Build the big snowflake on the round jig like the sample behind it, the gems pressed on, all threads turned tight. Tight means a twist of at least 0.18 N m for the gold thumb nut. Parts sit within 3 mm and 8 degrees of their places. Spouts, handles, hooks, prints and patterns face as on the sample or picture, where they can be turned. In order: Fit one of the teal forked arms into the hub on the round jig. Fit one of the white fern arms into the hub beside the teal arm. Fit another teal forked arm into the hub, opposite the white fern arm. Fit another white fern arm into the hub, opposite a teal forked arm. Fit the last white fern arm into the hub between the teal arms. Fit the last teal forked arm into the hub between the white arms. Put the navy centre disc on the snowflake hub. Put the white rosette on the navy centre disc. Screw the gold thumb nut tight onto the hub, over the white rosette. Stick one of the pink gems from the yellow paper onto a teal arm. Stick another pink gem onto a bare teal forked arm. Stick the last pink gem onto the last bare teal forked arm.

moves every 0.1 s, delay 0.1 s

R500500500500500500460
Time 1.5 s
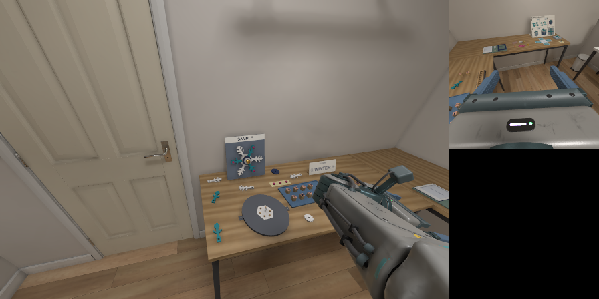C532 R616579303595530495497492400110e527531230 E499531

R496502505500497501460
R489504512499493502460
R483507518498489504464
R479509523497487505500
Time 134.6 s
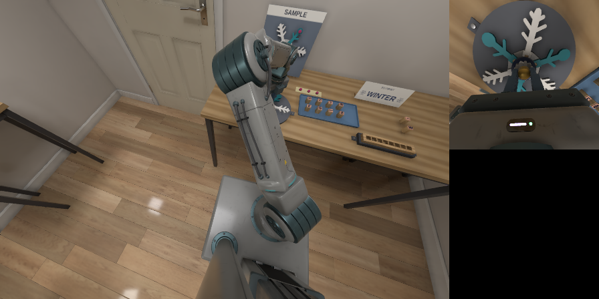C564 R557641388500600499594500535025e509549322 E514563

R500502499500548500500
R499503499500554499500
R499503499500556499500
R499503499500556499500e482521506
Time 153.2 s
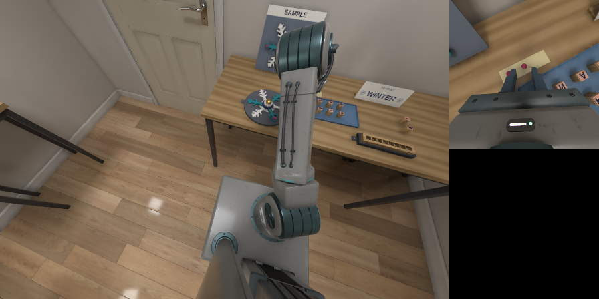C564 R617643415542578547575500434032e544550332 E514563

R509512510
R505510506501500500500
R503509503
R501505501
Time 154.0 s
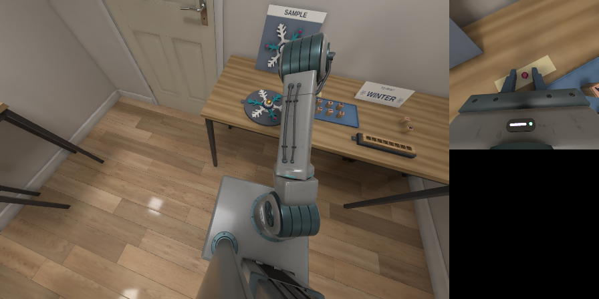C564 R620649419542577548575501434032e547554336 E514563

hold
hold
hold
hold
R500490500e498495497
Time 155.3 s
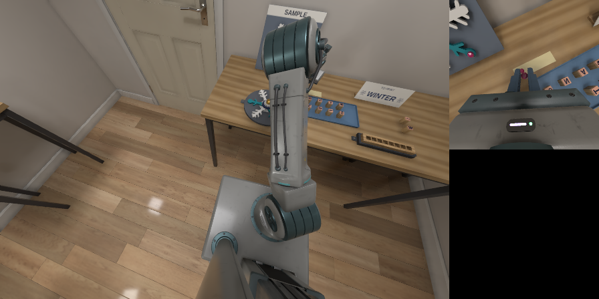C564 R605631415541577549576501434014e534544327 E514563

R452501486
R452502487499499500500
R455505488499499500500
R464510489500499500500
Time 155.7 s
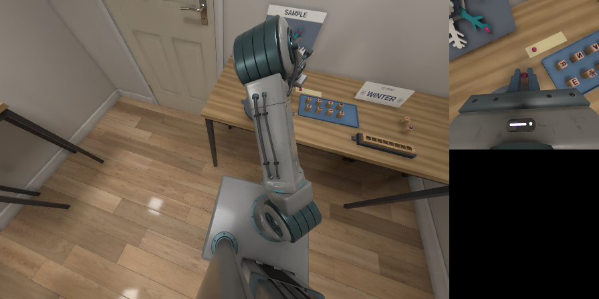C564 R583632408541577549577500436014e515541317 E514563

R474516492
R486520496
R493519498
R498512499
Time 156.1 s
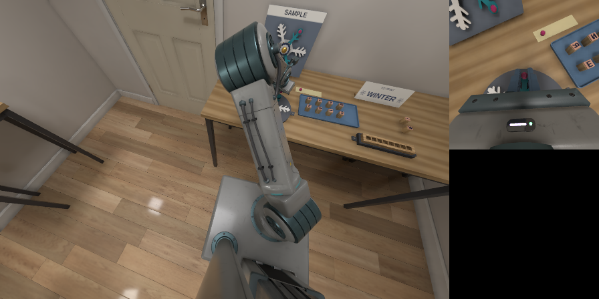C564 R575639406541577549577500436014e511543317 E514563

R500504500
hold
hold
R500505500
R500509500
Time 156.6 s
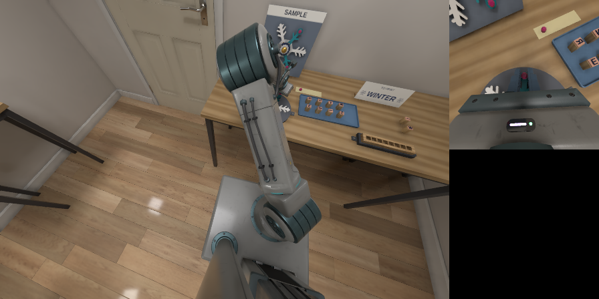C564 R575640406541577549577500436014e512543318 E514563

R500509500
R500506500
R500506500
R500505500
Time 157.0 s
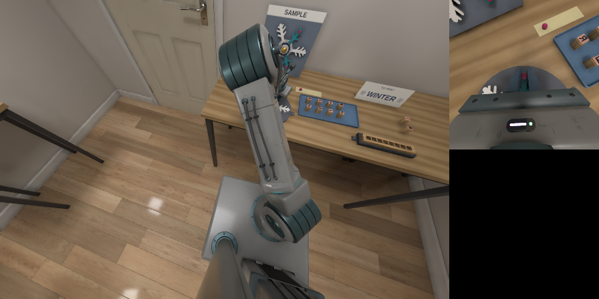C564 R575644406541577549577500436014e513544319 E514563

R500504500
hold
hold
R500504500499499500512
hold
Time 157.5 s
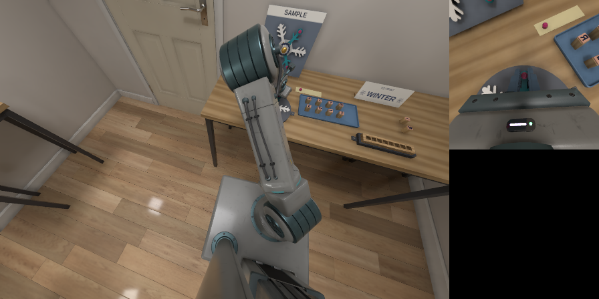C564 R575644406541577550577500436019e513544320 E514563

hold
R501501500
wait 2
R501491500
R503481501500501500506
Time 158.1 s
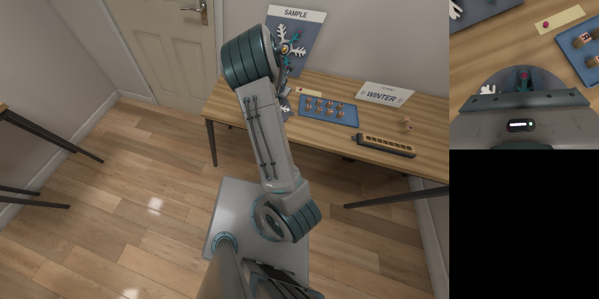C564 R575644406541577549577500437026e513544319 E514563

R512473504
R524474507
R538483511500501500500
R545494513500502500500e533501516
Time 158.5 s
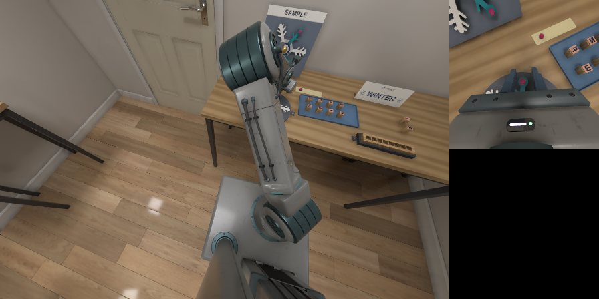C564 R580635407541577549577500436032e514542318 E514563

R545503514
R542506513500501500500
R530510509500501500500
R516513505
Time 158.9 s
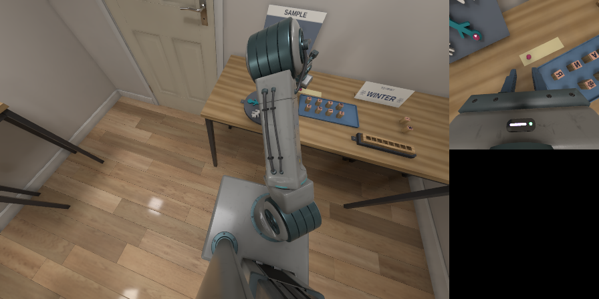C564 R600636413542577548575500434032e529545327 E514563

R506509502
hold
R500500500
hold
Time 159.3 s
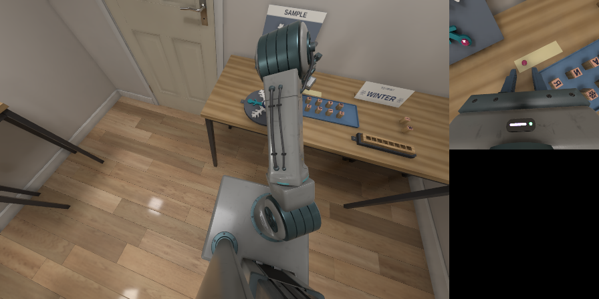C564 R603639414542577548575500434032e531546328 E514563

R501501500
R504504504
R508508509
R512513514
R514515516
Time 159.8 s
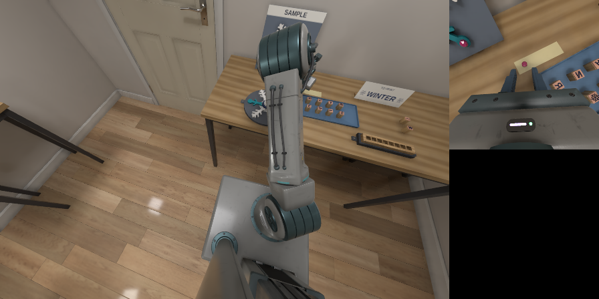C564 R605641417542577548575500434032e534550331 E514563

R512514514
R509512510
R505510505
R503509503
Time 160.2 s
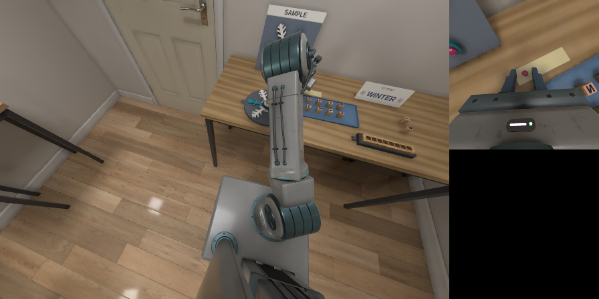C564 R609647422542577548575500434032e538555336 E514563

R501506501
hold
hold
R500499500501500500468
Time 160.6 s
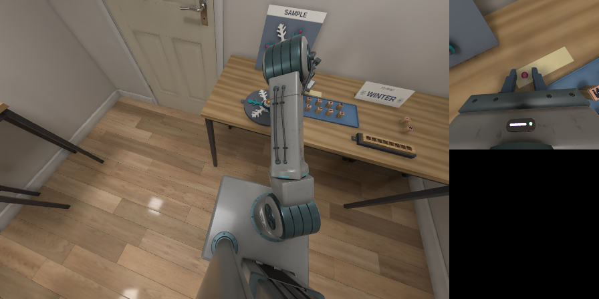C564 R610649422542577548575500434032e538556336 E514563

hold
hold
hold
hold
